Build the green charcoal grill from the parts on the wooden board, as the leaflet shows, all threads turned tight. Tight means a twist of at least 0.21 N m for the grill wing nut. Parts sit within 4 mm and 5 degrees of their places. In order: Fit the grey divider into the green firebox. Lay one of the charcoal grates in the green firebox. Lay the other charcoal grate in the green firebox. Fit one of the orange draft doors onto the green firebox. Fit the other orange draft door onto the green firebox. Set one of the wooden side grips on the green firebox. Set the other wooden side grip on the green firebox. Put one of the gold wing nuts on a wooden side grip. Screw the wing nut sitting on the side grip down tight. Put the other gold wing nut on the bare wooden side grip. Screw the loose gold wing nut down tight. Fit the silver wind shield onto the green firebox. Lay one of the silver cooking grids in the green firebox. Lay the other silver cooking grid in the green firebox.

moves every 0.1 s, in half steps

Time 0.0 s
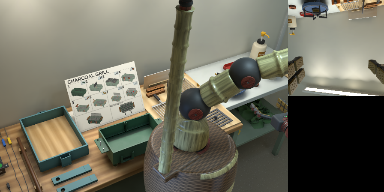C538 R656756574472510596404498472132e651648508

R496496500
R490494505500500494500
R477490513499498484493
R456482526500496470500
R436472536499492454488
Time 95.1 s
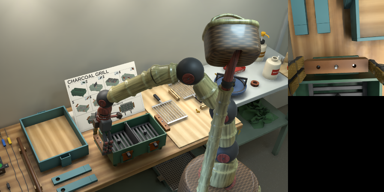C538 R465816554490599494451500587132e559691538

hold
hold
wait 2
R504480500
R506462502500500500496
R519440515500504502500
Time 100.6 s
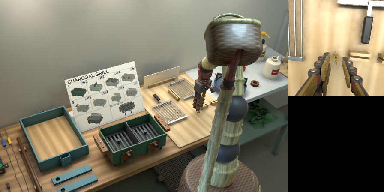C538 R598827648500600500577500564025e605689570

R500530494
R500518496
R500506496
hold
R500496498500500500486
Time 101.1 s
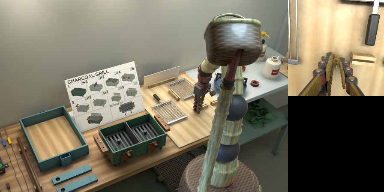C538 R598832647500600500577500564014e605690572

hold
hold
hold
hold
hold
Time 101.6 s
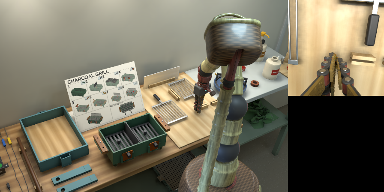C538 R598832648500600500577500564003e605690573

hold
hold
hold
hold
R496484494502498500500
R491470489502494500500
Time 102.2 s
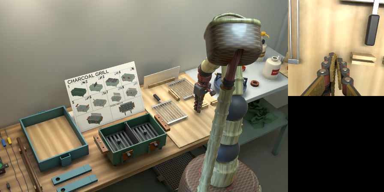C538 R598830647500600500576500565003e605690572

R471460472504482498500
R453460453508470500500
R433458438518458501500
R424456432528452504500
R420456427534448504500
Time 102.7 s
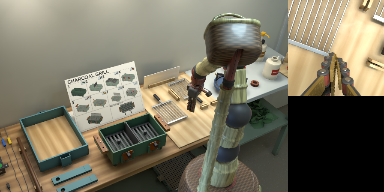C538 R584821635498599515552488584003e603683552

R422456428534448506500
R420456427524448503500
R418456427512448499500
R418458427494448492500
R420460425481448487500
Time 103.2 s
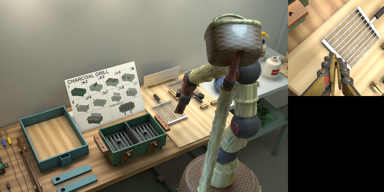C538 R564811616491597524510477597003e608680527

R422460426473448484500
R424460428473448482500
R430464432477452485500
R439472439479458487500
R453480451484468493500
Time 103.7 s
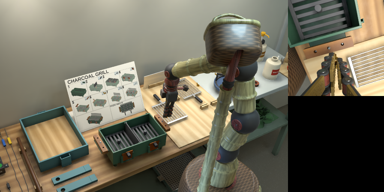C538 R546803600499600504469496595003e605679530

R464486466488476495500
R479492479494484498500
R491496489
R498498496
R502498498500500502500
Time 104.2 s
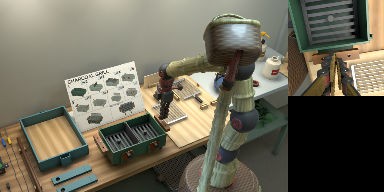C538 R542802596501600500460500592003e603679532

hold
hold
hold
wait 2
R506496504
hold
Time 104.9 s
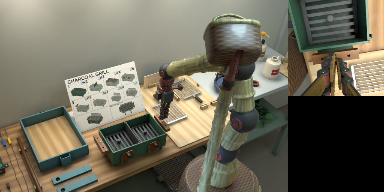C538 R542802596500600500460500592003e604679531

hold
hold
R502508498
R502516496500498500500
R502518496
R502512498500506500500
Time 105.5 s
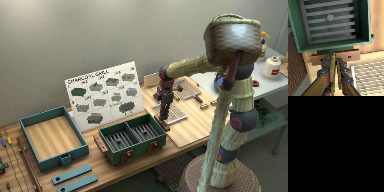C538 R542804596500600500459500591003e603679533

R502506498500546500500
R502500500500590500500
R502500498500616500500
R502500498500620500500
R502500498500620500500
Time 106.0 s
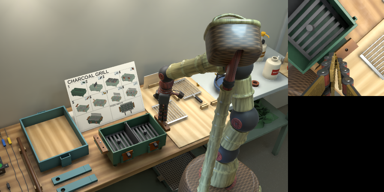C538 R542805596501600500528499596003e602679533

R502500496500622502500
R504500496500622502500
R504500496500622502500
R504500498500620500500
R504500498500622500500
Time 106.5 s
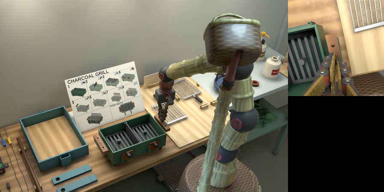C538 R542805596500600500597500524003e602679533

R504500498500622500500
R504500498500622502500
R502500498500620500500
R502500498500620500500
R502500498498622500500
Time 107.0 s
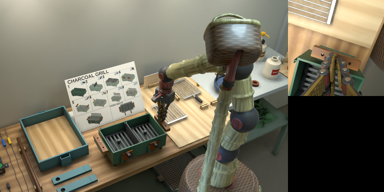C538 R542805596500600500570500429003e602679533

R502500498500622500500
R502500498500622500500
R502500498500622500500
R502500498500622500500
R502500498500614500500
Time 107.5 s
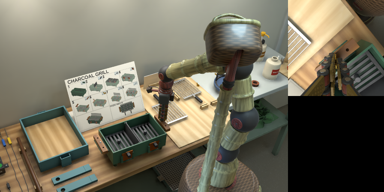C538 R542805596500600500474500403003e602679533

R502500498500574500500
R502500498500532500500
hold
hold
R502500498500500502530
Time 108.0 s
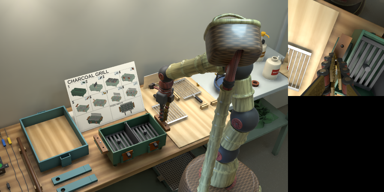C538 R542805596501600500444501417003e602679533

hold
hold
hold
R502498498500500500500
hold
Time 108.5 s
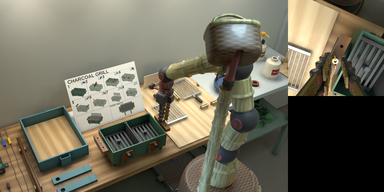C538 R541806596500600500444500417027e602679533

hold
hold
R504496500500492500500
R504498500500452500500
R504498500500406500500
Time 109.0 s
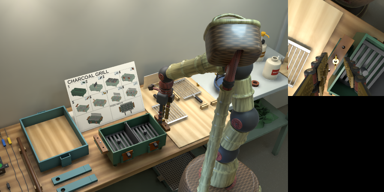C538 R542806596500600500462500407036e602679533

R504498500500380500500
R504498498500374500500
R504498498500374500500
R502498500498374500500
R502496500498374500500
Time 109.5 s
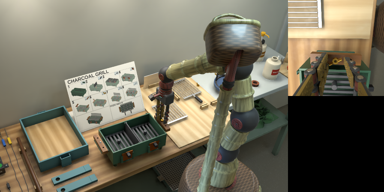C538 R542806596501600500564499423036e602679533

R502496500500374500500
R504498498500374502500
R504498498500374500500
R504498500500374500500
R502496502500374500500
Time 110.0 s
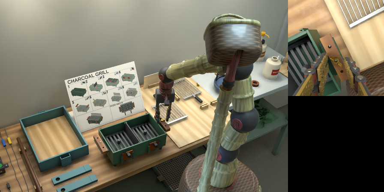C538 R542806596500600500598500522036e602679533

R502496500500374500500
R502496500500374500500
R504498498500374500500
R504498500500374500500
R502498500500374500500
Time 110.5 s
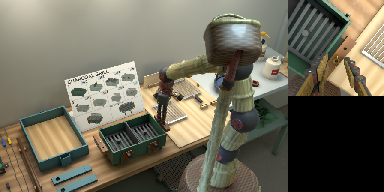C538 R542806596500600500525500597036e602679533

R502498500500374500500
R502498500500374500500
R504498500500374500500
R504496500500374500500
R502496498500374500500
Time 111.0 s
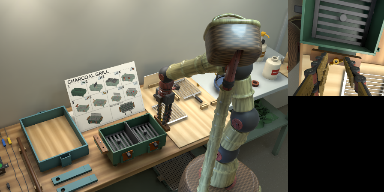C538 R542806596501600500426500567036e602680533

R502496498500374500500
R502498500500372500500
R504498500500372500500
R504498500500382500464
R502496498500424500500
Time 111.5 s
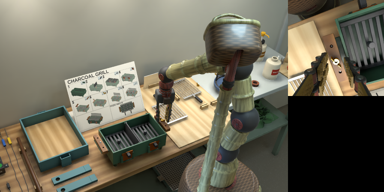C538 R542806596501600500405501469036e602680533

R502496500500468502500
Re491492510
R504498500
hold
hold
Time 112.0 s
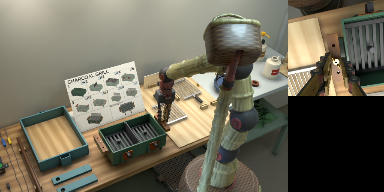C538 R542806596500600500407500463016e602679533

hold
hold
hold
hold
hold
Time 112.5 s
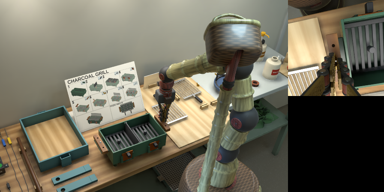C538 R542806596500600500407500463003e602679533

R502498500500508500500
R502498500500548500500
R502498500500592500500
R502498500498620500500
R502500500498626500500
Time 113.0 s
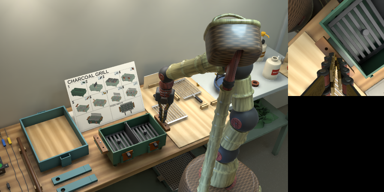C538 R542806596500600500403500525003e602679533

R502500500500626500500
R504500500500626500500
R504500500500626500500
R504500498500628500500
R504500498500628500500
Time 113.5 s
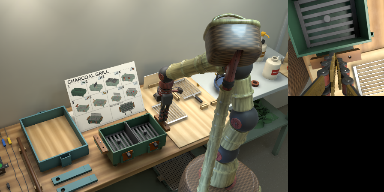C538 R542806596500600500478500598003e602679533

R504500498500626500500
R504500498500626500500
R504500498500626500500
R504500498500626500500
R504500498498626500500
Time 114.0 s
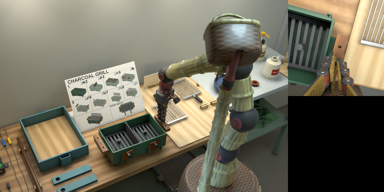C538 R542806596501600500576499565003e602679533

R504500498500626502500
R504500498500628500500
R504500496500628500500
R502500496500626500500
R502500496500626500500
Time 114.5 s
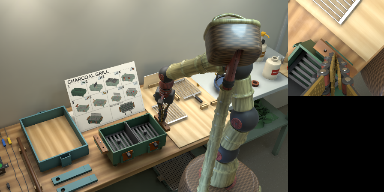C538 R542806596501600500593500462003e602679533

R502500496500626500500
R502500498500626500500
R502500498500626502500
R502500498500628500500
R502500498500628500500
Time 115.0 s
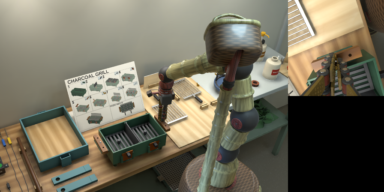C538 R542806596501600500508500400003e602679533

R502500498500626500500
R502500498500618500530
R502500498500578500500
R502500498500534500500
hold
